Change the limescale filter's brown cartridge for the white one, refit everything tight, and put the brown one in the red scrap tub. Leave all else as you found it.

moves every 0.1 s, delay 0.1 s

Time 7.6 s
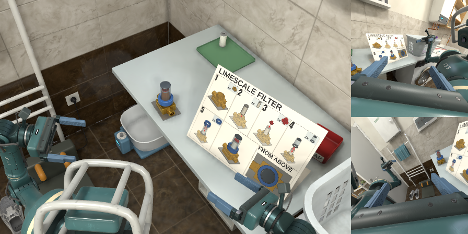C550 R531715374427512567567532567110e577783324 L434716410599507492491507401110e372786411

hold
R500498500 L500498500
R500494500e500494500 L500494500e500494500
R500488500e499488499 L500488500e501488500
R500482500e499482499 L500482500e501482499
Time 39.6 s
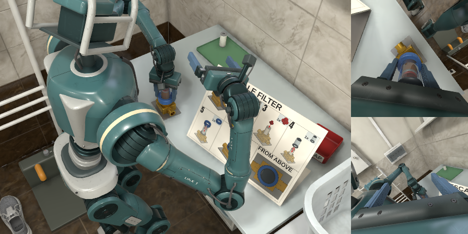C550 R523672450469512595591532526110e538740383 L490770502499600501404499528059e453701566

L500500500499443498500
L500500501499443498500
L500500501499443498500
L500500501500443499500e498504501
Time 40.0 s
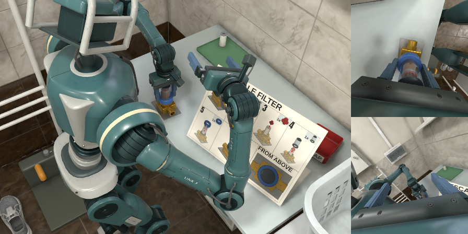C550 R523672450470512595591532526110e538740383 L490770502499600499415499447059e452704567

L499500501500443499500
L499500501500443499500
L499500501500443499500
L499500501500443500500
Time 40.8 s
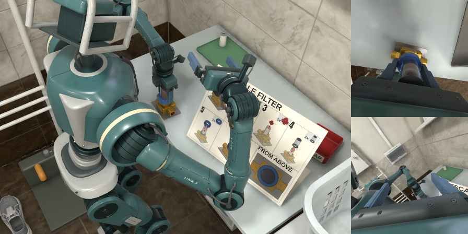C550 R523672450470512595591532526110e538739383 L490770502501600500555499416059e450708567

L499498500500491501500
hold
hold
L500500500500500500511
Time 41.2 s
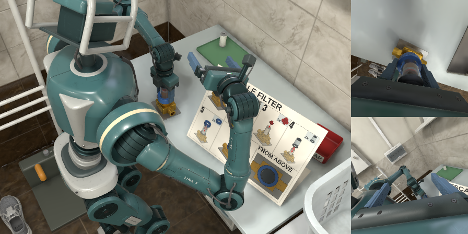C550 R523672450469512595591532526110e538740383 L489769502500600500565500424059e450709567

hold
hold
hold
L501500500500501500500
L501500500500507500500
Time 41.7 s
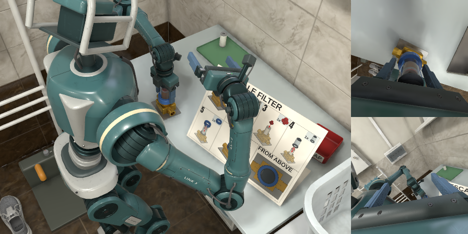C550 R523672450469512595591532526110e538740383 L489769502500600500565500424070e450709567

L500498500500517500500
L500497500500530500500
L500495500500541499500
L500495500499548498500e496492503
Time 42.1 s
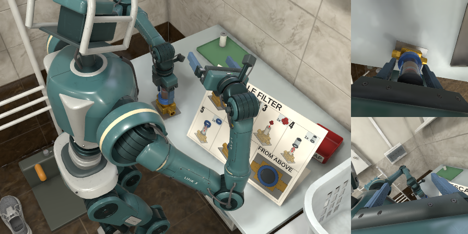C550 R523672450469512595591532526110e538740383 L490769502500600500545500411070e451708567

L500495500498551497500e494491503
L501496499497551494500e488494506
L502496498495550490500e481497508
L502497497492543486500
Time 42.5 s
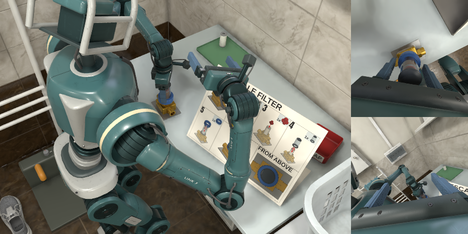C550 R523672450469512595591532526110e538740383 L490767502504600495474496403070e448705569

L503497497489534483500
L503497496487524482500
L504497496485517481500
L504498496484511482500
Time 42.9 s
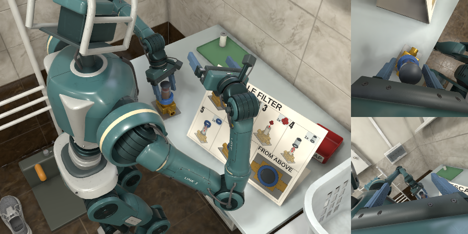C550 R523672450469512595591532526110e538740383 L491765501520595474429496429070e433707573

L503498496484507483500
L502498497485504486500
L502498498487502488500
L502499498490501491500
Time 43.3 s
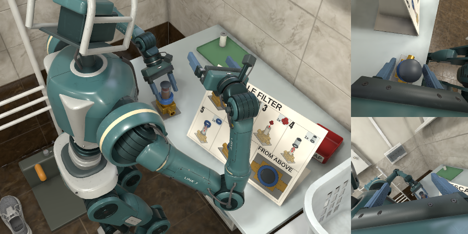C550 R523672450469512595591532526110e538740383 L492764499537579451421499439070e415711575

L501499498493501494500
L501499499496500496500
L500500500498500498500
L500500500
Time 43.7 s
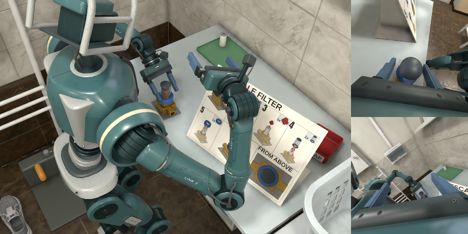C550 R523672450469512595591532526110e538740383 L493764498544569442420500440070e409712574

hold
L500500500
hold
hold
L500500500500500500460
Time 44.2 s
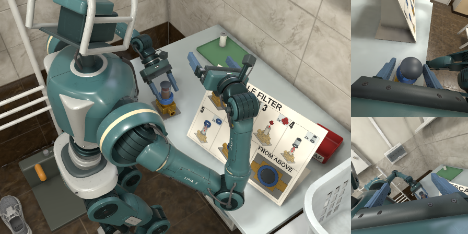C550 R523672450469512595591532526110e538740383 L493764498544568442420500440070e409712574

hold
hold
hold
hold
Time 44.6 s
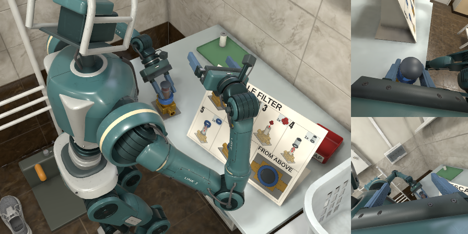C550 R523672450469512595591532526110e538740383 L493764498544568442420500440041e409712574

hold
L500496500
L500487500
L499477500
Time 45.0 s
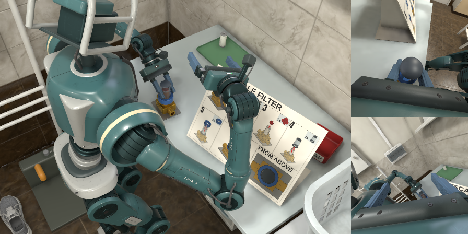C550 R523672450469512595591532526110e538740383 L493762498544568442420500440040e409712574

L499470500e498486501
L500467499
L500466499
L503469503499499500500
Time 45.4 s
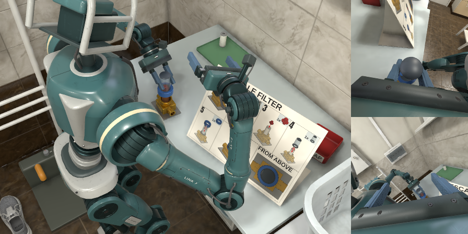C550 R523672450469512595591532526110e538740383 L493750498544568442420500440040e408707575

L510476510499497500500
L519485520500493500500
L530492532500489500500
L537497541500486500500
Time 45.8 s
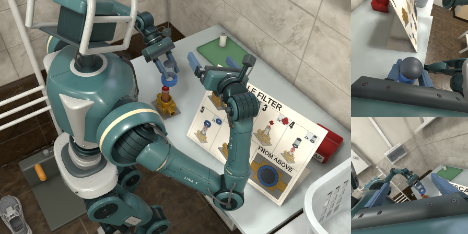C550 R523672450469512595591532526110e538740383 L499741504548568445425500434040e408704575

L540501543500486500500
L540504544500485499500e512500501
L540506544500485499500e514499501
L539507544500485500500
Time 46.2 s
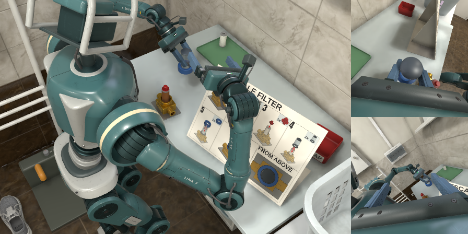C550 R523672450470512595591532525110e538740383 L516742523559568456440500420040e413704575

L539509544500485500500
L540510545500485499500
L539511544500485499500
L538512543500485500500
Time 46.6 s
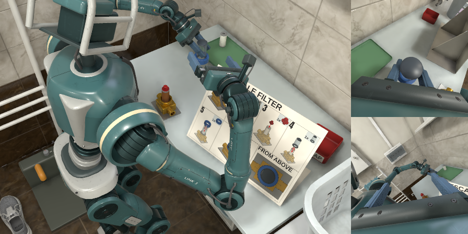C550 R523672450470512595591532525110e538740383 L532746541566568469458499409040e421706575

L538514544500485500500e527502496
L538516543500486500500
L538517543501486500500
L536520542501486500500
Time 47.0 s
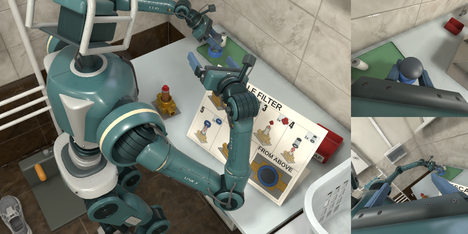C550 R523672450470512595591532525110e538739383 L549753559571568483478499403040e433707573

L535523541500486499500
L532527537500487499500
L526530529500489500500
L517531520501493500500
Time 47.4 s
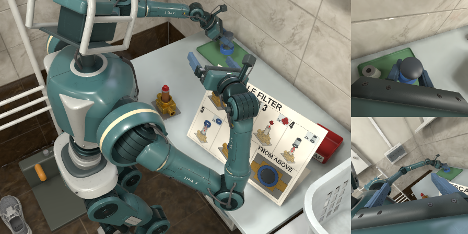C550 R523672450470512595591532525110e538740383 L563763575573568496496499400040e447712568

L508529510501496500500
L502524503
L500516500
L500510500
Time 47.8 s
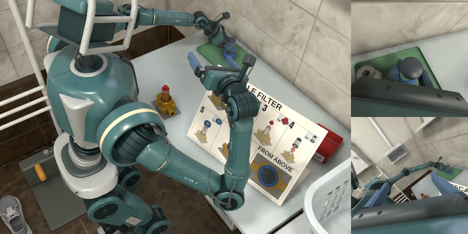C550 R523672450470512595591532525110e538740383 L566774579573568501501500400040e454718563

hold
L500502500
hold
hold
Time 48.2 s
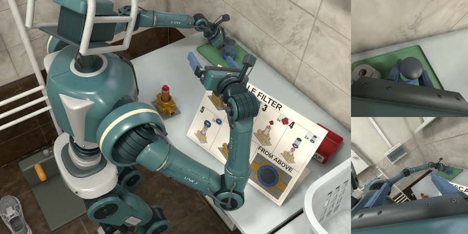C550 R523672450470512595591532526110e538740383 L566776579573568501501500400040e454720562

hold
L500500500
L500502500
L500504500
L500505500
L500500500
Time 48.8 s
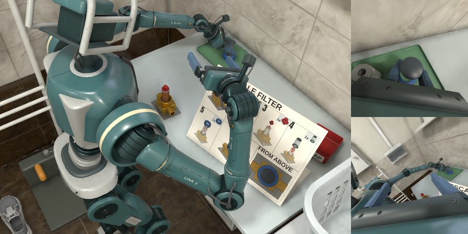C550 R522672450469512595591532526110e538740383 L566776579573568501501500400040e455720562

hold
hold
hold
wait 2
L500500500500500500520
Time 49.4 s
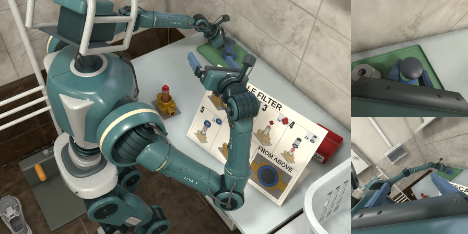C550 R523672450469512595591532526110e538740383 L566776579573568501501500400040e455720562

hold
hold
hold
L498496500
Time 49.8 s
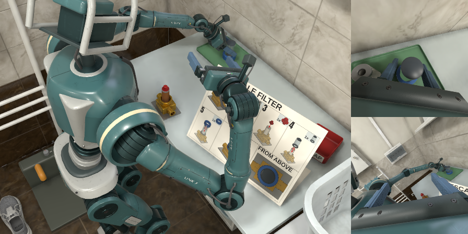C550 R523672450469512595591532526110e538740383 L566776579573568501501500400060e455720562

L493488500
L489478500
L485472499
L482469498500501500500
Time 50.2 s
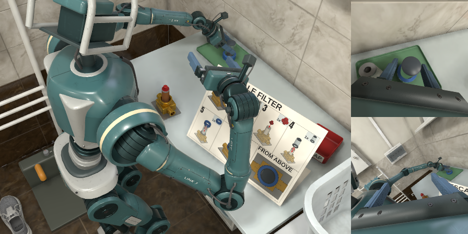C550 R523672450469512595591532526110e538740383 L563771579573568501501500400060e451717565

L479469495500502500500
L475471488500506500500
L468474476500511500500
L462479467500515500500
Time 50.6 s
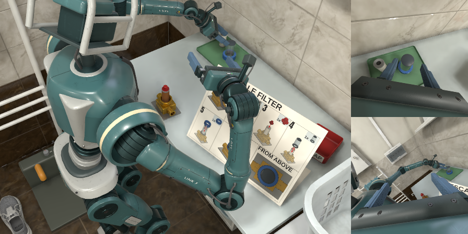C550 R523672450469512595591532526110e538740383 L555758577573568498498500400060e440710571

L460483461500517500500
L459488459500518500500
L460490458500518500500
L460492457500518501500e470494502
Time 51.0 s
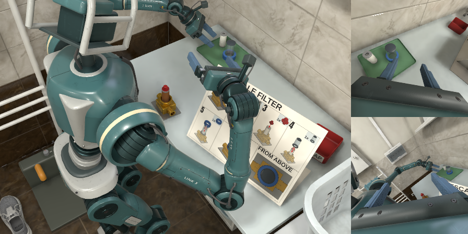C550 R523672450469512595591532526110e538740383 L538751562571568482476500403060e423708575

L460494456500518501500e472493501
L460495455500519500500
L460496455500519500500
L461497455499518501500
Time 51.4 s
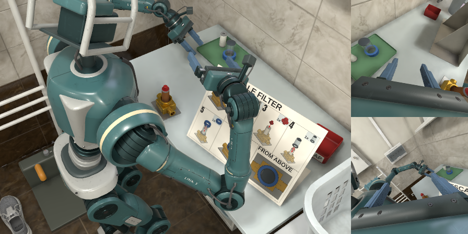C550 R523672450469512595591532526110e539740383 L521747544564568465452501412060e411706575

L461499455499517501500
L461501455500517500500
L462503455500516500500
L464504456500514500500
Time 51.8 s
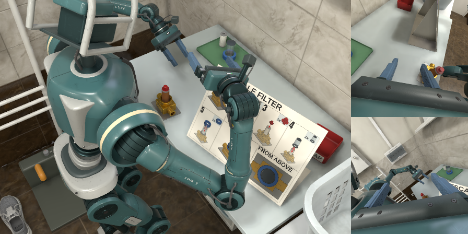C550 R523672450469512595591532526110e539740383 L504746525554568451432500427060e402705574

L469507460500512501500
L475508467500509501500
L484508477499505500500
L491506485499502500500
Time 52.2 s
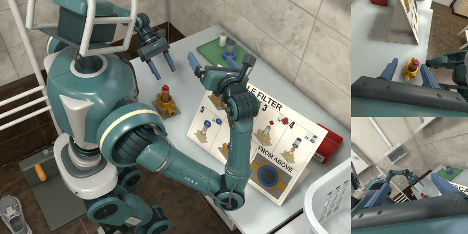C550 R523672450469512595591532526110e539740383 L491748509544569442421500439060e398706573

hold
L499501498
hold
hold
hold
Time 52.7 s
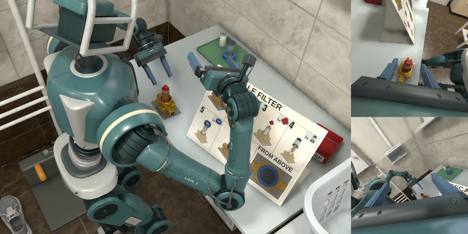C550 R523672450469512595591532526110e539740383 L488750505543568441419500441060e398706573

L503507497500500500490e506500501
L505515494e510503502
L507522491e516507502
L508526489
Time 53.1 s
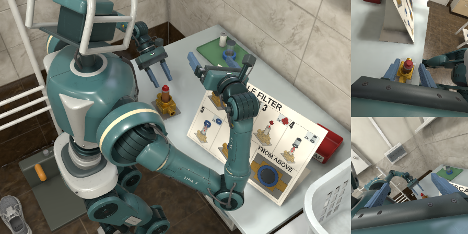C550 R523672450470512595591532526110e538739383 L489754503543568441419500441050e400707573

L508526489
L507523490
L506517493
L504512495
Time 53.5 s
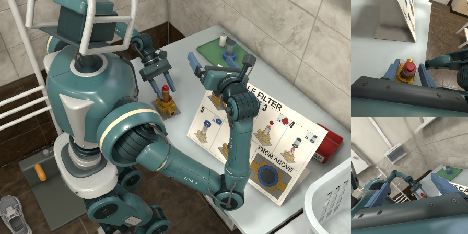C550 R523672450469512595591532526110e538740383 L492764498543568441419500441050e408712574

L502507498
hold
hold
L500500500
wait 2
L500500500500500500470
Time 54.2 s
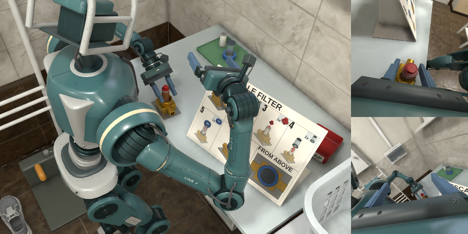C550 R523672450470512595591532526110e538740383 L493767497543568441419500441050e410714574

hold
hold
hold
hold
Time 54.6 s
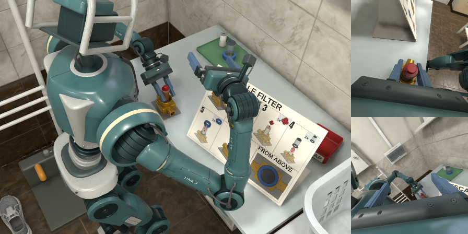C550 R523672450470512595591532526110e538740383 L493767497543568441419500441030e410714574

hold
L500495500
L500487500
L502480502500499500500
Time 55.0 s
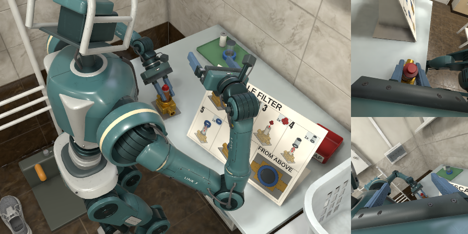C550 R523672450469512595591532526110e538740383 L493766497543568441419500441029e410714574

L506478505500498500500
L516480513500494500500
L528486524500489500500
L537491533500486500500
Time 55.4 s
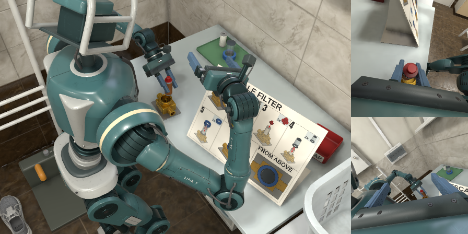C550 R523672450469512595591532526110e538740383 L498757501547568444423500436029e410711574

L540495537499484500500
L542498539500483499500e514498501
L542500538500483499500
L542502538500483500500
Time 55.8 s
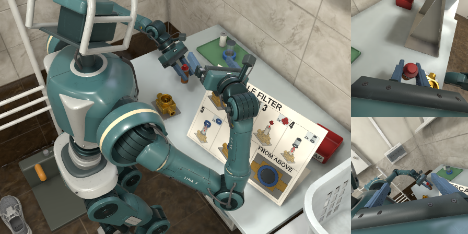C550 R523672450470512595591532525110e538740383 L515756517559568456440500420029e415710575

L542503539500483500500
L542505539500483500500
L541506539500483499500
L541508539500483499500e525502496
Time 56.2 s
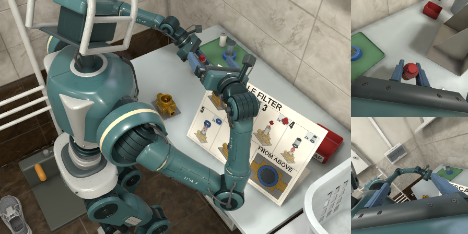C550 R523672450470512595591532525110e538740383 L533758533567568471461499408029e424712574

L540509538500484500500e528503494
L539511538500484500500e529506492
L538516537500484500500
L535520534501485500500
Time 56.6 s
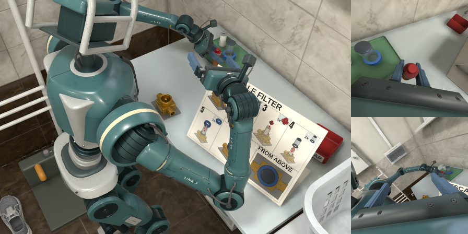C550 R523672450470512595591532525110e538739383 L550762549572568487484499401029e436714571

L529523528501488500500
L519524519500491499500
L508524509
L502519503
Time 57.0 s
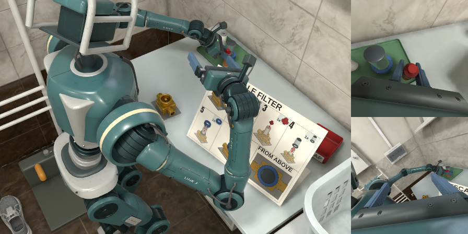C550 R523672450470512595591532525110e538740383 L561772559573568499499499400029e447719566

L500514500
L500508500
hold
hold
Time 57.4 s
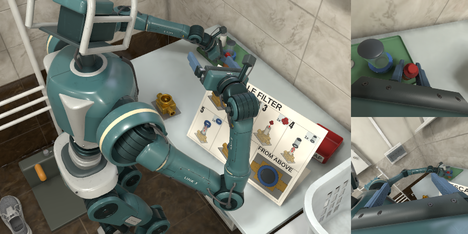C550 R522672450470512595591532526110e538740383 L561777559574568499499499400029e448722565

L500503500
hold
hold
L500500500
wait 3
L500500500500500500515
hold
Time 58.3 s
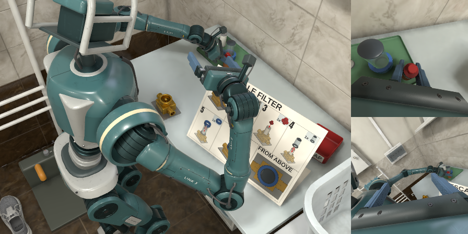C550 R523672450469512595591532526110e538740383 L561777559573568499499500400029e448722565

hold
hold
L499498500
L497492500
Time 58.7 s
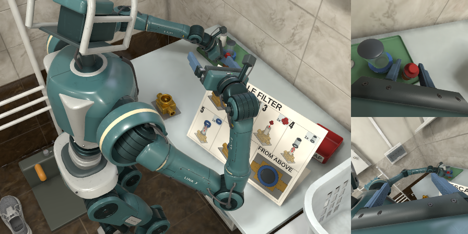C550 R523672450469512595591532526110e538740383 L561777559573568499499500400044e448722565

L494484500
L492477499
L493475499
L494480499
